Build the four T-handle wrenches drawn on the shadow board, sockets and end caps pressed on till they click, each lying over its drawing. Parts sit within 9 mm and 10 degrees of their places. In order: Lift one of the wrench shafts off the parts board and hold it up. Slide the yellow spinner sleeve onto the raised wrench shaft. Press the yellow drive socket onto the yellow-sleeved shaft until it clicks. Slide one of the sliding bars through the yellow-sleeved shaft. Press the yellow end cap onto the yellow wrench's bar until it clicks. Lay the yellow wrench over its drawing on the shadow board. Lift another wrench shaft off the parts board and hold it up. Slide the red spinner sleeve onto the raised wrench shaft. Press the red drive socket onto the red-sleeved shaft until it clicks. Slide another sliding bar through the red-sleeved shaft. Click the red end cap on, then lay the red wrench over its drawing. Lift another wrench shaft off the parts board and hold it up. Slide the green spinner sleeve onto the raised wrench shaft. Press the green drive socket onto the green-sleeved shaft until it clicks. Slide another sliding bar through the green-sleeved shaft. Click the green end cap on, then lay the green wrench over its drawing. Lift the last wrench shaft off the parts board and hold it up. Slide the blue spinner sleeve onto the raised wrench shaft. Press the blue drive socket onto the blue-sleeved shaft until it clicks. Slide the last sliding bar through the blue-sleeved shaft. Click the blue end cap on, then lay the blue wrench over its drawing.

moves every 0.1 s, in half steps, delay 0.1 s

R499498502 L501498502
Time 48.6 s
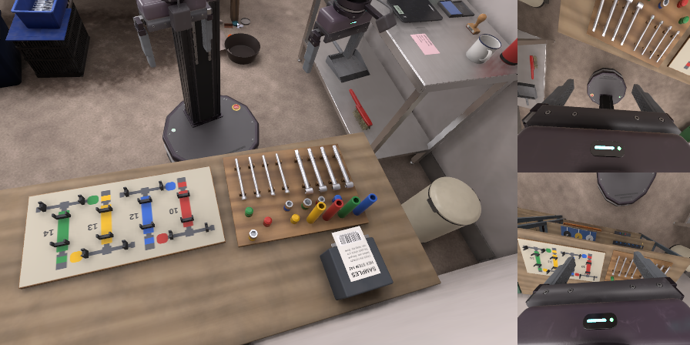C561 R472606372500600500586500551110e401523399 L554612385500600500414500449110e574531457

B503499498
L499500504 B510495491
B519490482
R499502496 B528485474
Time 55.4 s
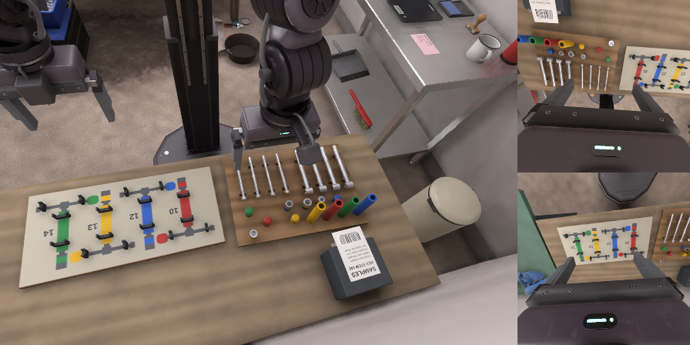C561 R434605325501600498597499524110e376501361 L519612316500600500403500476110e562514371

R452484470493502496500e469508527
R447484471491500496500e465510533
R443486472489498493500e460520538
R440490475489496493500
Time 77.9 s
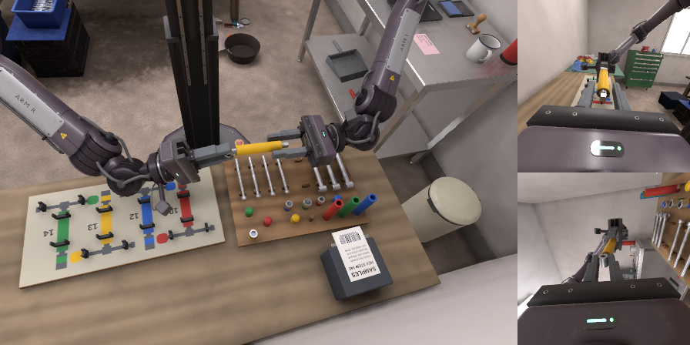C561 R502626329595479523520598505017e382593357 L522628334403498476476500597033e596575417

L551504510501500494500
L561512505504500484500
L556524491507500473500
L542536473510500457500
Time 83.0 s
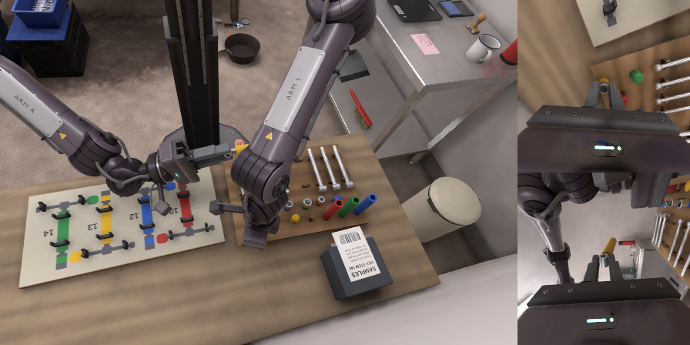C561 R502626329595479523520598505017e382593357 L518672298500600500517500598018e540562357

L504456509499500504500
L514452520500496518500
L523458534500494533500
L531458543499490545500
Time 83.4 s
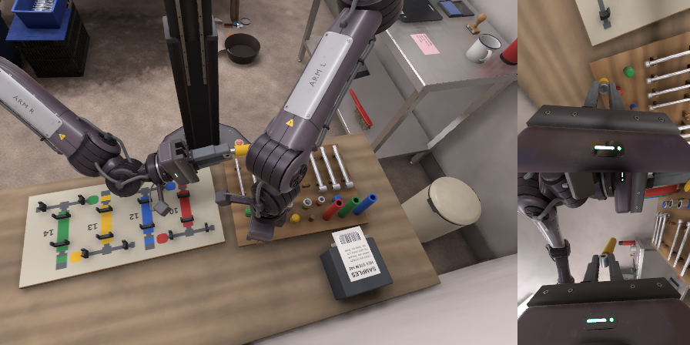C561 R501626329595479523521598505017e382593357 L519664300491600500515501599018e550556359

L534458547497488553500
L535458552496490557500
L535456552498490557500e595510585
L533454551498488557500e578514585
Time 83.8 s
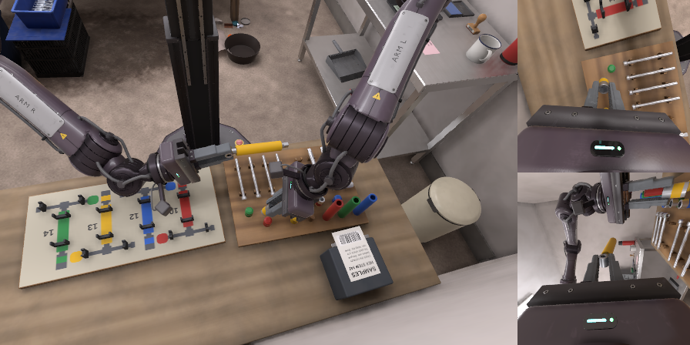C561 R502626329595479523520598505017e382593357 L527655311454588496506508600018e578555374

L533454549498488557500e562520585
L538454548498488557500
L538452548498490557500
L537452550499490555500
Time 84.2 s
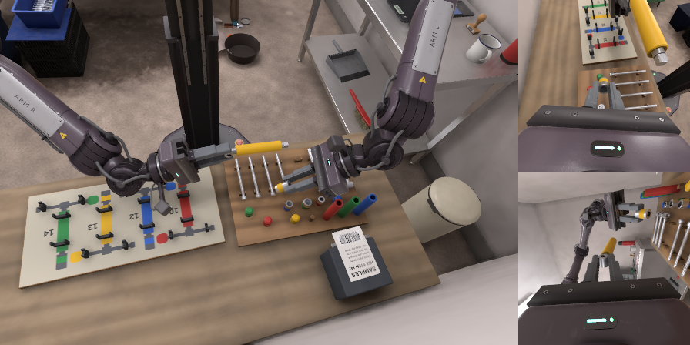C561 R502626329595479523520598505017e382593357 L535645321421561489493508599018e593559394

L538452548499488555500
L538452546497488555500
L539454544498490551500
L534460539499492545500
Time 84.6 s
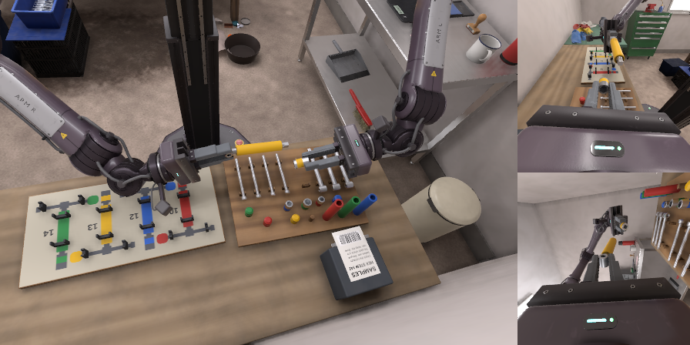C561 R502626329595479523520598505017e382593357 L544634331405524481481505598018e598564410

L523468530499492537500
L504478519500494525500
L485486509501496515500
L475492500498498508500
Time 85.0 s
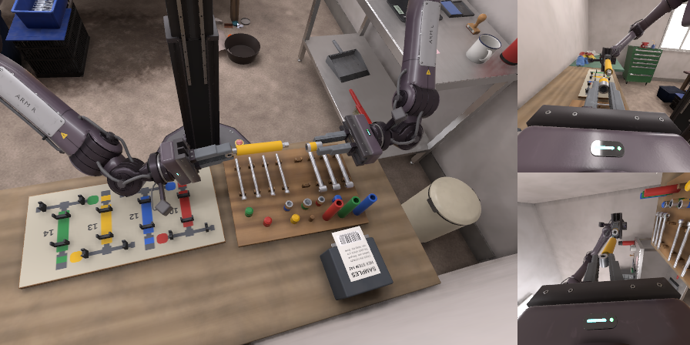C561 R502626329595479523520598505017e382593357 L548628337403502476476500597018e598570420

L474496498
L482498498
hold
hold
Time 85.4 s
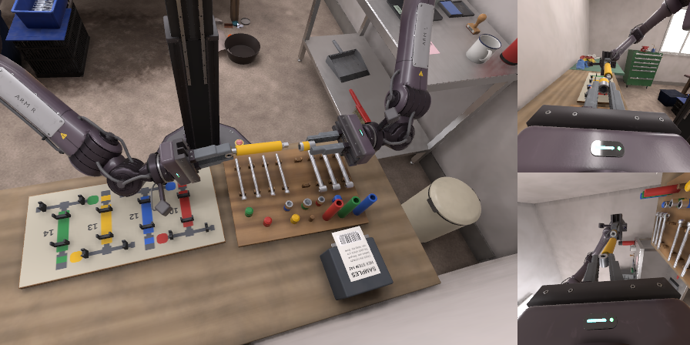C561 R502626329595479523520598505017e382593357 L544627336403498475475500597018e598572421

hold
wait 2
L494498501
hold
hold
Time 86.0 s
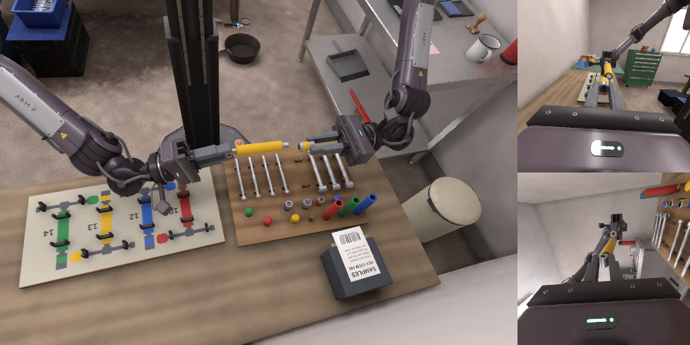C561 R502626329595479523520598505017e382593357 L543627336403498475475500597018e598572421

hold
L493498502490500498500
L489498503479500495500
L488498505473500493500
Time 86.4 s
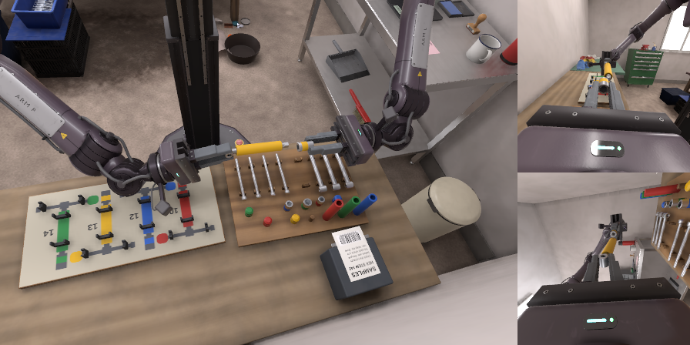C561 R502626329595479523520598505017e382593357 L543628336403498476475506597018e597572420

L488500505471500493500
L490500506471500493500
L490498506473500493500
L490498506477500494500
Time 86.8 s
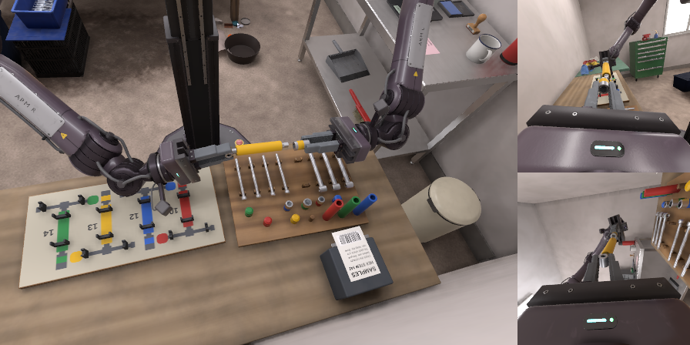C561 R502626329595479523520598505017e382593357 L541628337403498476476525594018e598572421

L490498506479502495500
L491498504481500495500
L491500504483500496500
L493500504486500497500
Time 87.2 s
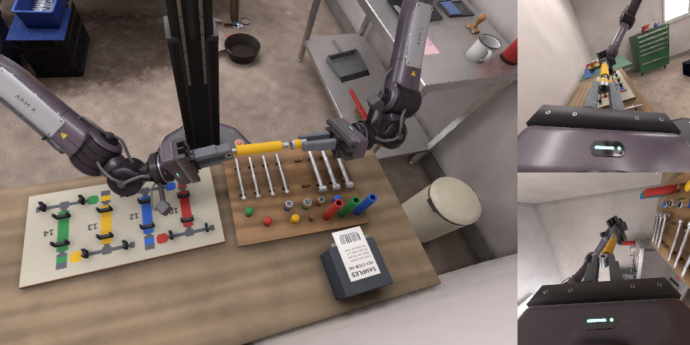C561 R502626329595479523520598505017e382593357 L539628337403498477478543587018e598571421

L493498502490500498500
L489498502492500498500
L486498499
L482498498
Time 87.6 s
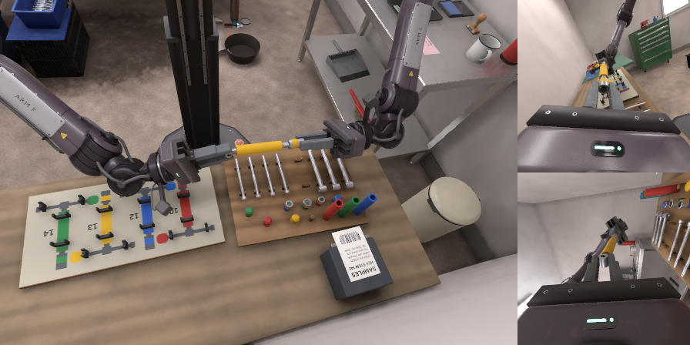C561 R502626329595479523520598505017e382593357 L537628338403498477479550584018e598571420

L478496497
L472496497500502502500
L468496496
L462496495
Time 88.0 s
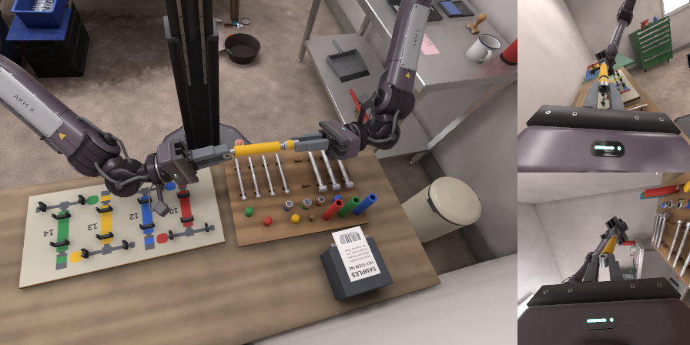C561 R501626329595479523521598505017e382593357 L535628337403498477479550584018e598572420

L460494496499504504500
L462494497
L460494496
L460494496
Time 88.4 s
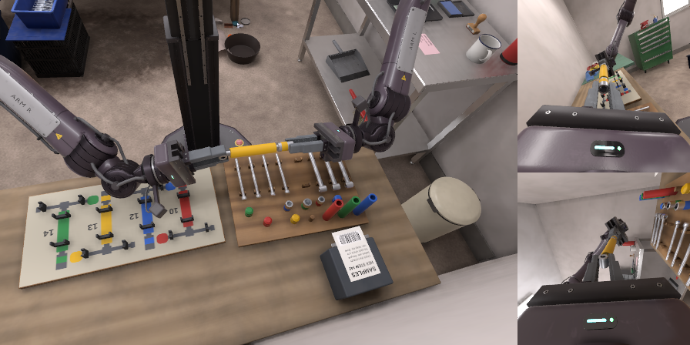C561 R500627328595479523521598505017e381592358 L532628336403498477479550584018e597573418

L461494499
hold
L471494499
L487494503
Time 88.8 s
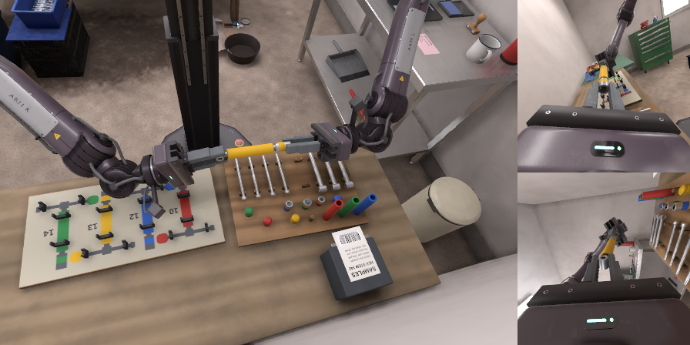C561 R499627328595480523520598504018e380592358 L530628335403497478479550584018e597574418

L502494507
L512496509498500500500
L517498508499498498500
L517498508500498498500
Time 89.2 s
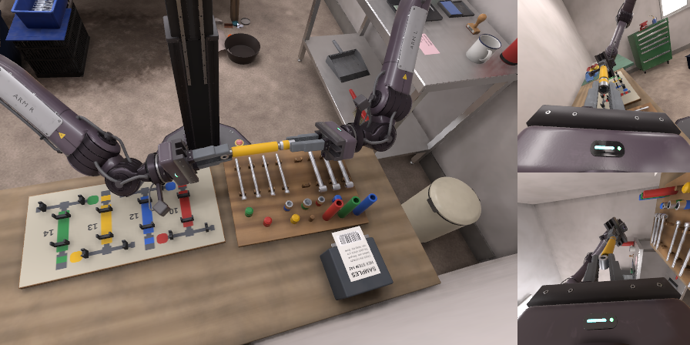C561 R501627329595480523520598504017e381592358 L532628336402497478480550584018e597573419

L517500506
hold
hold
hold
L498498501500500500500
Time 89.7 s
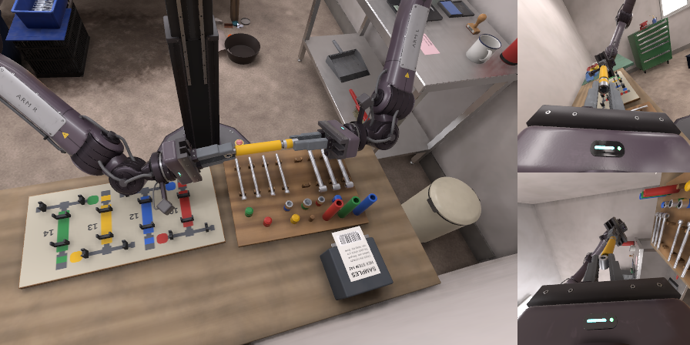C561 R503626329595480523519598505017e382593357 L534628337403497478479550584018e597572420

hold
hold
hold
L498498501
hold
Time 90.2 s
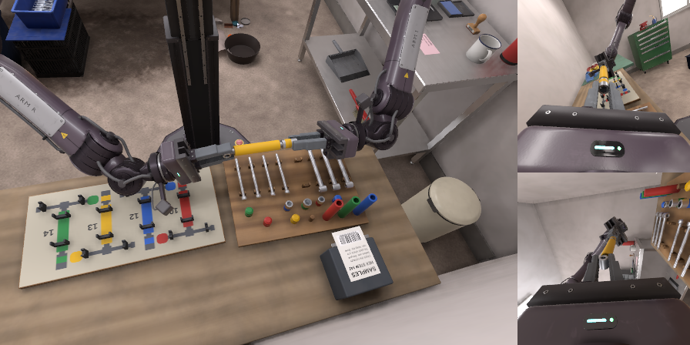C561 R502626329595480523520598505017e382593357 L534627337403497478479550584018e597572419

hold
hold
hold
L498498501
hold
hold
hold
L500498502500500500512
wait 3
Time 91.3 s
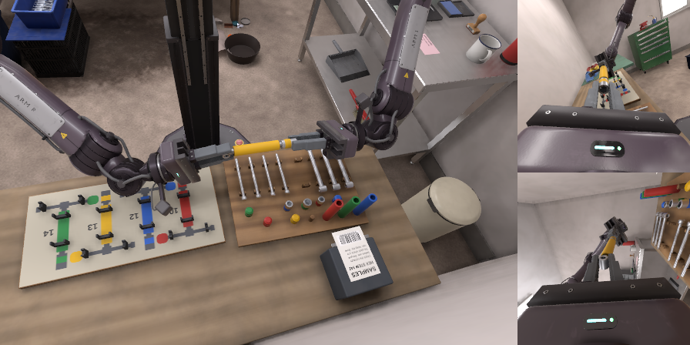C561 R502626329595479523520598505017e382593357 L533627337403497478480550584018e597572419

hold
L497498503
L509500504
L537502509500498498500
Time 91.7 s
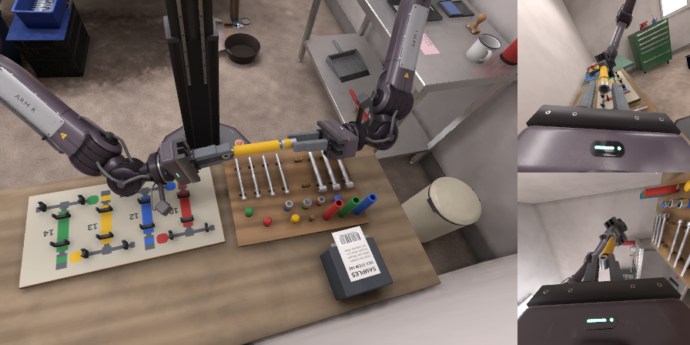C561 R502626329595479523520598505017e382593357 L534627337403497478479550584030e597572420

L554506513503494497500
L545508511511490497500
R497498503500500502500 L520512503520484495492
R492498500497500514500 L489518493531472489500
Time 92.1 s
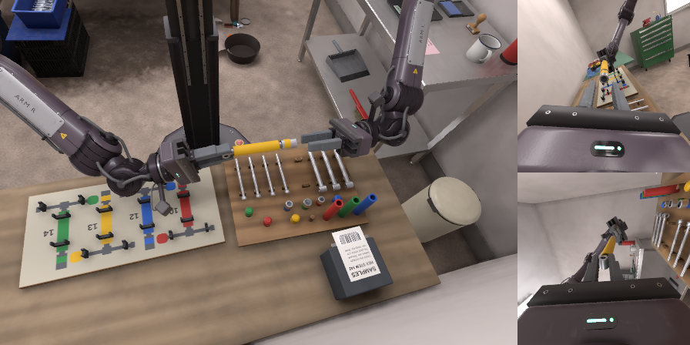C561 R502626329595479523520598505017e382593357 L543629339404500474477547585030e598571423

R484498498493500527500 L468526488540464487500
R476500496490500543500 L462528487545460486500
R470502495487498554500 L462530487547458485500
R467500492485498560500 L464532487549456483500
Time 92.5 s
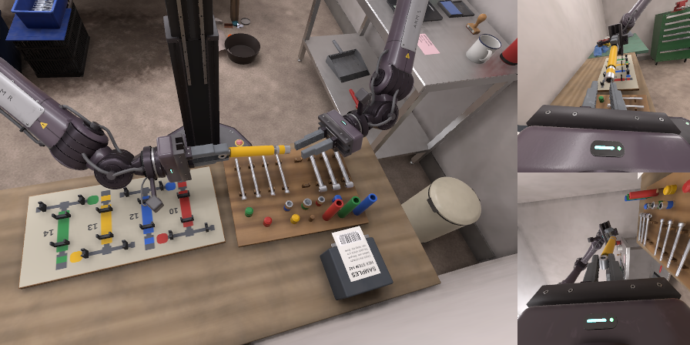C561 R500627329597502524498600500017e375583354 L538634336414519453458525587022e600568432

R465502493485500562500 L466534488549456483500
R463502493485500562500 L465534490547458483500
R461500492485498562500 L467534492547458483500
R461498492485498562500 L467532492549456483500
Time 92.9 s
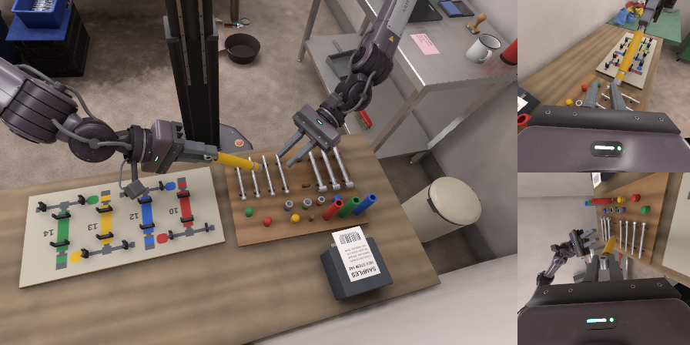C561 R493628327587545521456589489017e371568350 L532641333433545441435503576022e600566434

R461498492485500560500 L466532494549456483500e487536445
R461496491488500559500 L467534498549458483500e479544427
R465494491489500553500 L467532498549458485500e468552412
R472494495489500545500 L467530498547456485500
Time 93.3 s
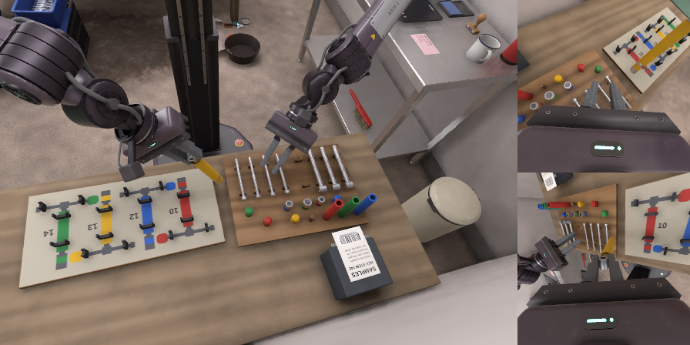C561 R483628324550586513417552479017e378557341 L523650332462576448412487545022e597574423

R478496499492500533500e553472470 L467528500547456483500
R485496501495500521500e540472479 L466528504549458483500
R489496502497500512500e524478487 L464526504549458483500e411518367
R496496501499500504500 L466522506545462484500e413492374
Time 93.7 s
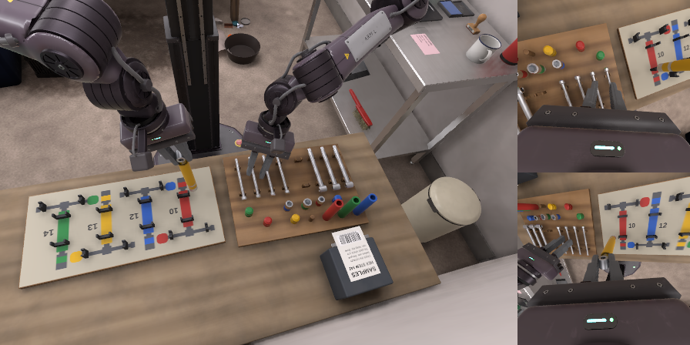C561 R477628323525597506406526476017e389551334 L516656331485594470401487509022e584585399

L474520506538468487500e424478399
L480520505529474491500e438478431
L488522507518482494500e457484457
L496524507509492498500e479490478
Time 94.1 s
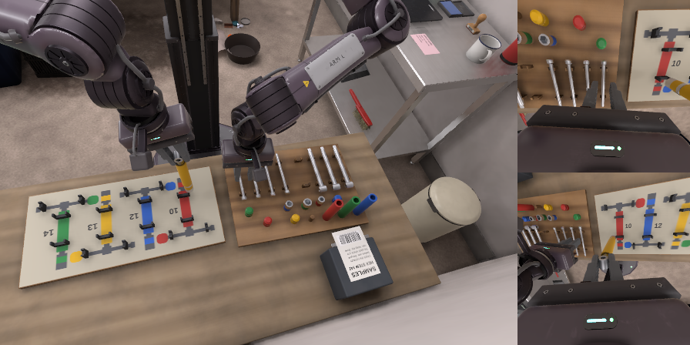C561 R477627322523597506406524476017e390549334 L509661331499600496402498482022e568582378

L501520504e490496489
L501510502500500500500
hold
R500498502
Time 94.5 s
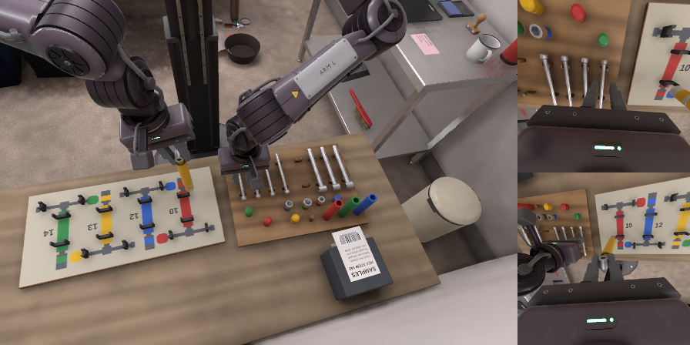C561 R477627323523597506406524476017e390549334 L509666332500600501402500479022e565581375

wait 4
L501498502
hold
hold
L503516503e497496495
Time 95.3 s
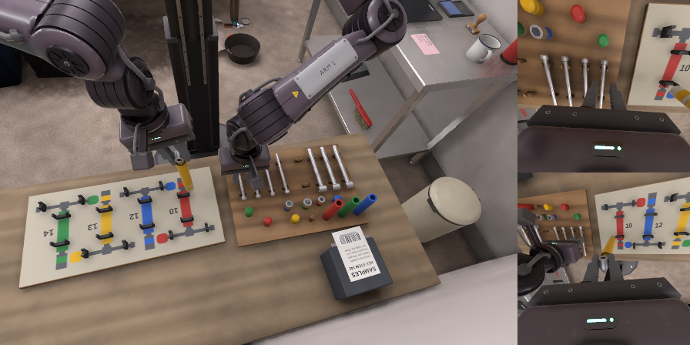C561 R477628323523597506406524476017e389549334 L509665332500600500402500479022e565581375

L503532503e497494495
L504536501e493500496
L502532500
L501524502
